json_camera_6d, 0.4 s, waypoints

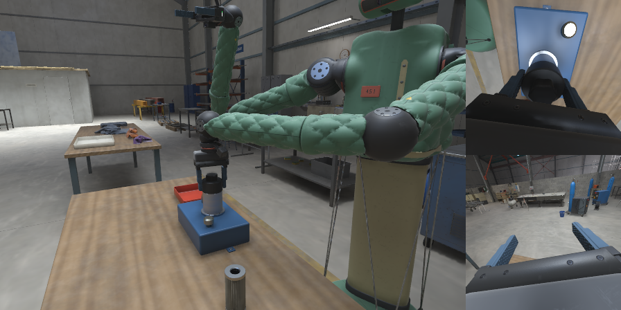R -154 -492 918, -72 24 -65, -69 -28 67, 110. L -70 104 913, 2 97 22, -96 9 -28, 71. Camera 476, -2 -97 -23
{"right": {"position": [-0.154, -0.492, 0.918], "rotation": [0.022, -0.931, -0.365, -0.691, -0.279, 0.667], "gripper": 0.110}, "left": {"position": [-0.070, 0.104, 0.913], "rotation": [0.288, 0.207, -0.935, -0.957, 0.087, -0.276], "gripper": 0.071}}

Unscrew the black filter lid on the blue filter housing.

{"right": {"position": [-0.155, -0.491, 0.918], "rotation": [0.023, -0.931, -0.365, -0.691, -0.279, 0.667], "gripper": 0.110}, "left": {"position": [-0.072, 0.104, 0.914], "rotation": [0.935, 0.064, -0.349, -0.354, 0.219, -0.909], "gripper": 0.062}}
